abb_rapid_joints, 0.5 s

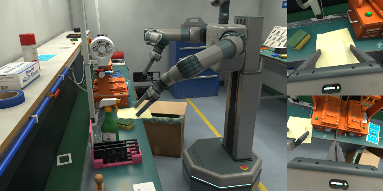R joints 90 25 -89 127 61 -100 98, 568 -74 184, 51 -7 -86, 0 -100 8, 5. L joints 83 39 -116 119 20 -72 105, 655 186 17, 72 1 -70, 1 -100 0, 125. Torso joints 628. Base. Camera 775 1658 632, -10 -94 -33, -99 12 -3
T_ROB_R: MoveAbsJ [90.4,25.2,-89.4,127.0,61.3,-100.3,97.9], vmax, fine, tool0;
T_ROB_R: g_MoveTo 5.2;
T_ROB_L: MoveAbsJ [82.9,38.9,-116.3,119.4,19.7,-71.8,104.9], vmax, fine, tool0;
T_ROB_L: g_MoveTo 125.1;
Set_torso [628.4];
Set_base [0.0,0.0,0.0];

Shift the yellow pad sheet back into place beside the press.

T_ROB_R: MoveAbsJ [90.4,25.2,-89.4,126.8,61.3,-100.2,97.7], vmax, fine, tool0;
T_ROB_R: g_MoveTo 0.0;
T_ROB_L: MoveAbsJ [82.6,36.7,-114.8,113.7,22.2,-69.6,103.8], vmax, fine, tool0;
T_ROB_L: g_MoveTo 114.7;
